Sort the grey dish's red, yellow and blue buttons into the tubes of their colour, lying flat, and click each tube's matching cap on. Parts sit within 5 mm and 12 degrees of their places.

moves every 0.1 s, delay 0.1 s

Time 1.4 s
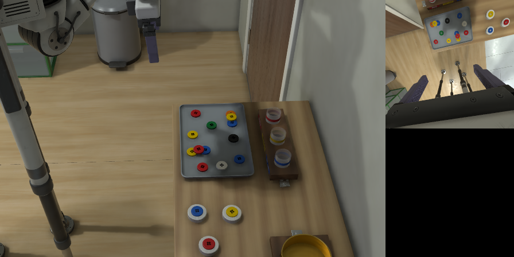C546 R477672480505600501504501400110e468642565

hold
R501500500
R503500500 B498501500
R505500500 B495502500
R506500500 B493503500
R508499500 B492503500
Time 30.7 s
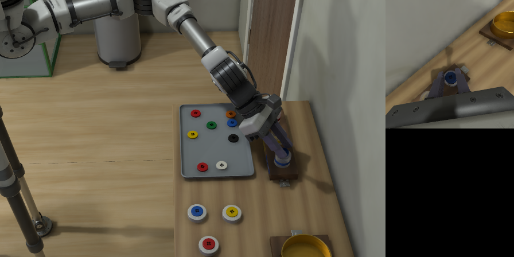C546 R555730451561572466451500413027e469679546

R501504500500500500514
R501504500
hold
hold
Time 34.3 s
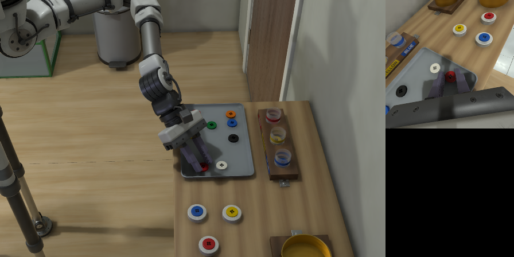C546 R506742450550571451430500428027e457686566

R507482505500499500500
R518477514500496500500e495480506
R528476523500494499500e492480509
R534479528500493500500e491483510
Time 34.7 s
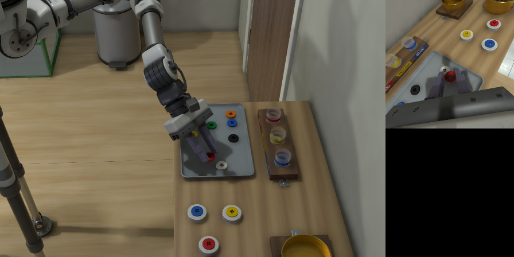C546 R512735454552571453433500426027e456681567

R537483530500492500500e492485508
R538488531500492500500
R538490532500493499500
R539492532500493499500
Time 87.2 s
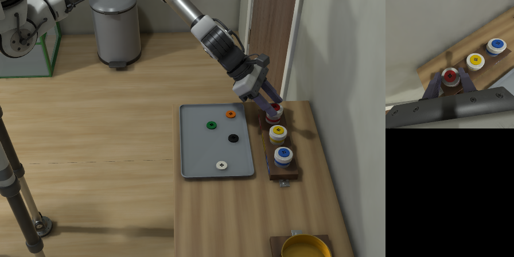C546 R554730490567569473463500407042e453669568

hold
R500501500e501496498
R500497500e500492498
R499496500
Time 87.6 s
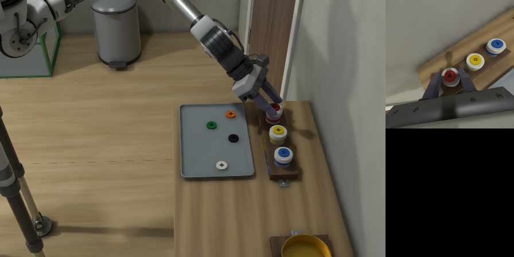C546 R554730490567569473463500407042e453669569

R498498501
hold
R500503500
R500505500
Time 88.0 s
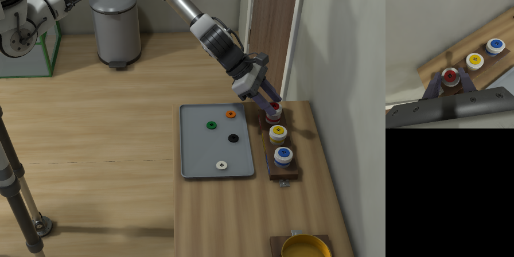C546 R553730490567570473463500407042e453668569

R500506500
hold
R500505500
hold
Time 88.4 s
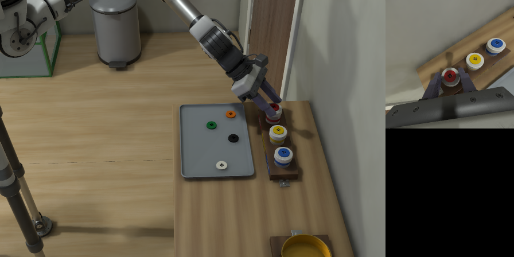C546 R553730490567569473463500407042e453669569

hold
R500501501
R500497501
R501496500
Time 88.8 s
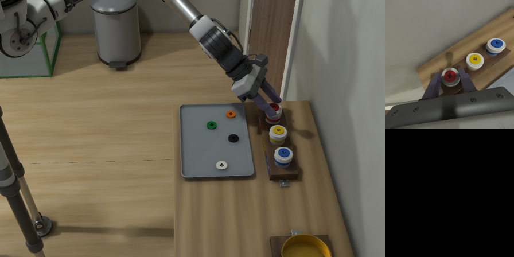C546 R553730490567569473463500407042e453669569

R501497500
R501501501
R501503501
R500505500
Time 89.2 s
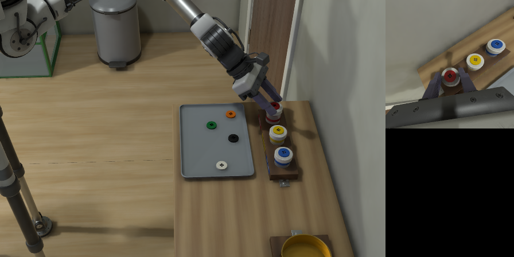C546 R554730490567570473463500407042e453668568

R500506500
R500505500
hold
hold
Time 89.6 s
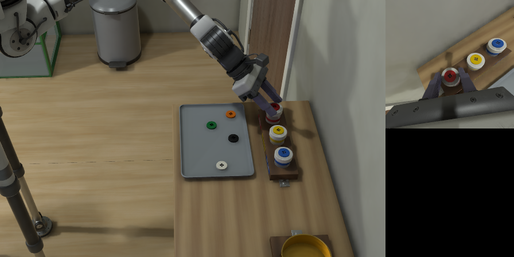C546 R554730490567569473463500407042e453669569

R500501500
R500497500
R499497498
R499497497
R499500498
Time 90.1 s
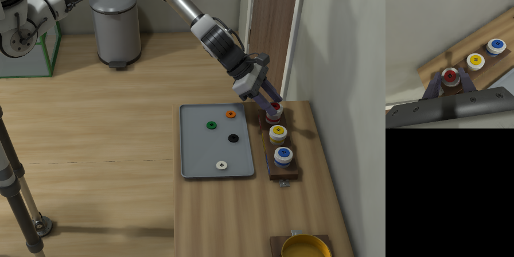C546 R554730490567570473463500407042e453668568

R500503500
R500505500
R500506500
hold
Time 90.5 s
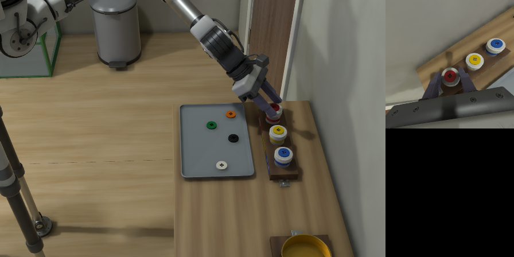C546 R553731489567569473463500407042e453669568

R499504500
hold
hold
R499499500
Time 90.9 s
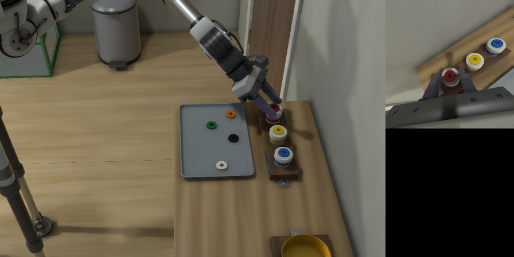C546 R554731489568569473463500407042e453669569

R500492500
R500493502
R500498503
R500502502
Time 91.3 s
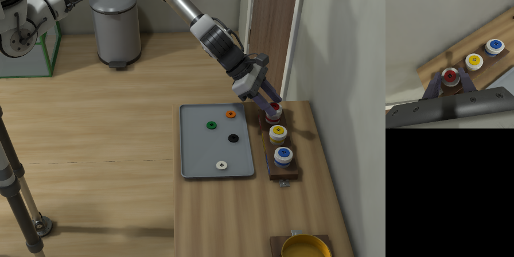C546 R553729489567570473463500407042e453668569

R500503501
R500505501
R500506500
R500505500e501500499
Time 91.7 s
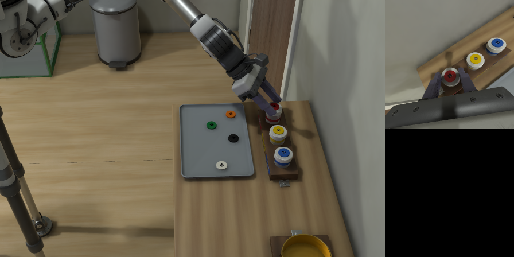C546 R553730490567569473463500407042e453669569

Re501497498
hold
hold
R500501501
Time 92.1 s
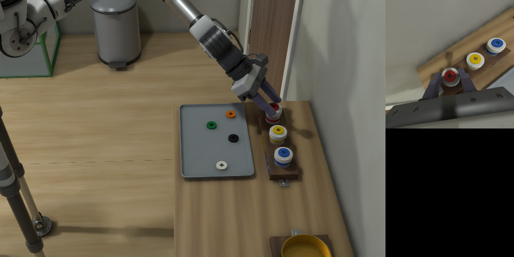C546 R553730490567569473463500407042e453668569

R500497500
R500496499
R499497497
R499501498
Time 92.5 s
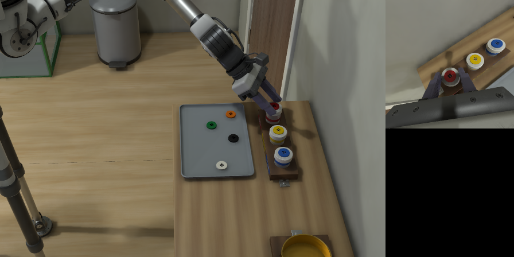C546 R553730490567570473463500407042e453667569

R500503499
R500505500
R500506500
R500505500
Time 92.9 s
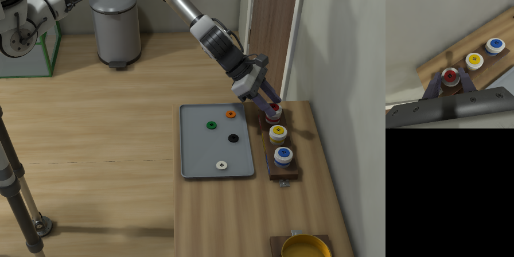C546 R553730489567569473463500407042e453668568

hold
hold
R499500500
R499497500
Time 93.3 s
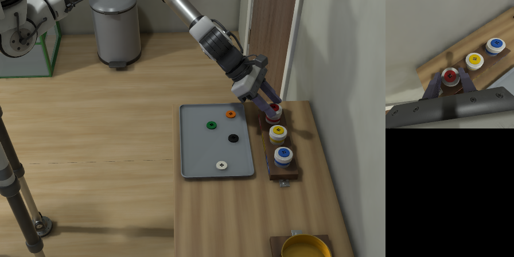C546 R553731489567569473463500407042e453669569

R501496500
R502498501
hold
R501502500
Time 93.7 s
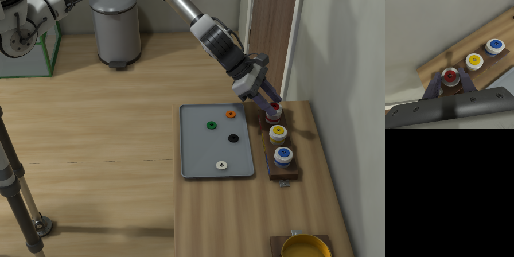C546 R553730489567570473463500407042e453668568

R500502500
R500503500
R500504500
R500505500
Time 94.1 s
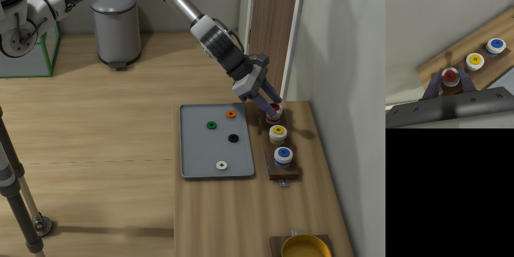C546 R554730490567569473463500407042e453668568

hold
hold
hold
hold
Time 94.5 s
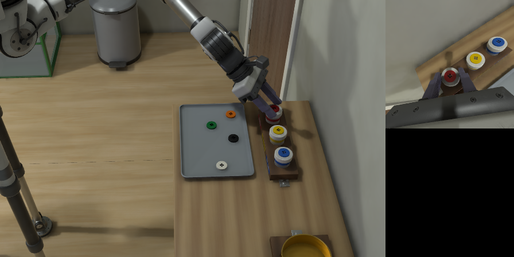C546 R554732490567569473463500407042e453669568

R500501500
R500503500500500500511
hold
hold
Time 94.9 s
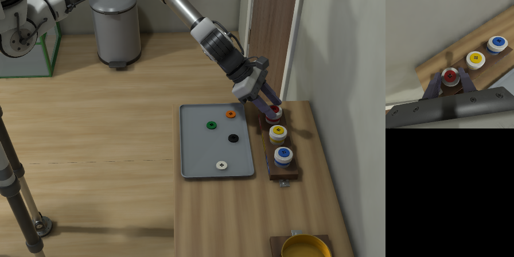C546 R554732490567569473463500407042e454670568

hold
hold
hold
R500498500
R501491500
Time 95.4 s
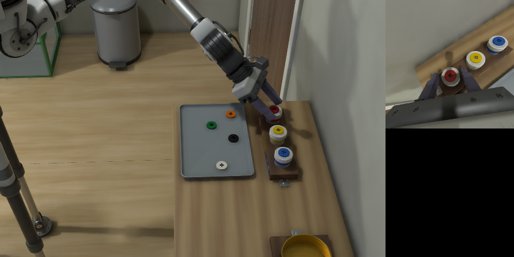C546 R554732490567570473463500407053e454670568

R501484499
R500487499
R500495500
hold
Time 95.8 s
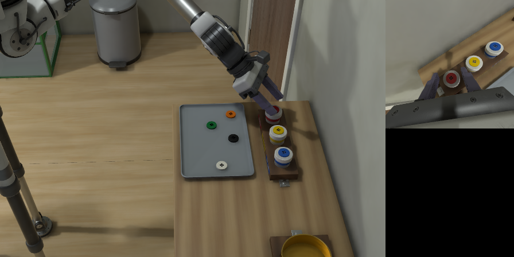C546 R554728489567569473463500407053e453667568

R500500500500500500460
R500500500
hold
hold
hold
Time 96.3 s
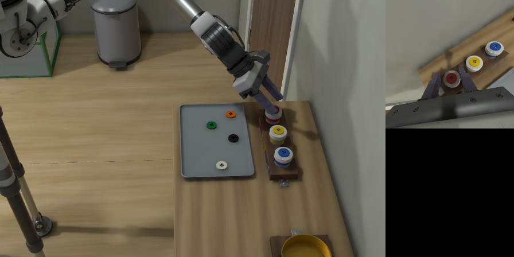C546 R554728489567569473463500407038e453667568

hold
hold
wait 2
R500503500
R500507500
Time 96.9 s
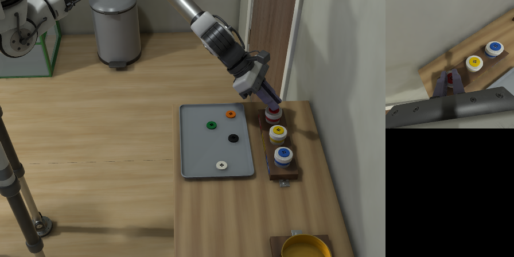C546 R554728489567570473463500407013e453667568

R500507500
R500504500
hold
hold
